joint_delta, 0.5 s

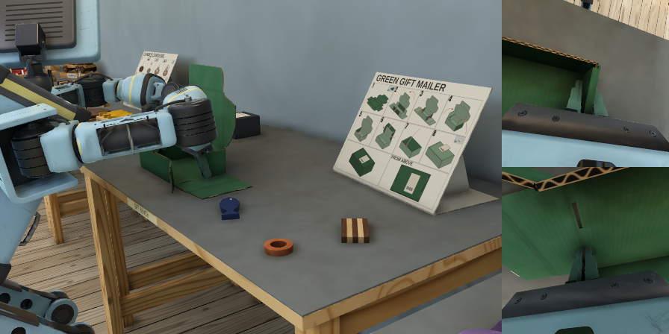R joints 133 33 -96 108 -101 82 -103, 549 -116 17, 29 1 -96, 1 100 1, 2. L joints 132 24 -97 84 120 -106 62, 483 132 32, -49 8 -87, 1 100 9, 13. Torso joints 259. Base. Camera -156 -1509 473, 50 82 -28, 84 -54 -6

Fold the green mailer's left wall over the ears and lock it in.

R482498491485498487492498 L481490479477497511483498 B500500500
